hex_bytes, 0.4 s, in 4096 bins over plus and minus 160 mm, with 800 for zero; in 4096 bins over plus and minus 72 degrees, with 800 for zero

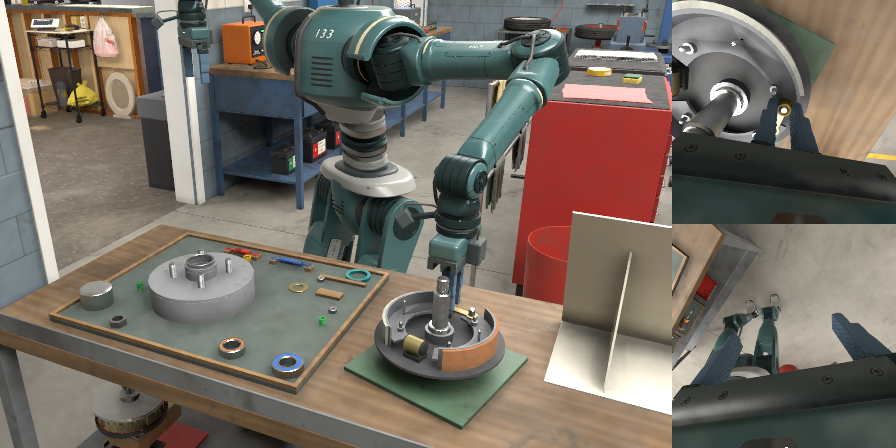R -358 256 1598, 0 100 0, -51 0 86, 110. L 185 497 867, 0 100 0, 51 0 86, 16. Base. Camera 1444, 0 39 92, 100 0 0

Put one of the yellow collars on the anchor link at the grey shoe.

8008008008008008000007FC80180B800800800B84800800800
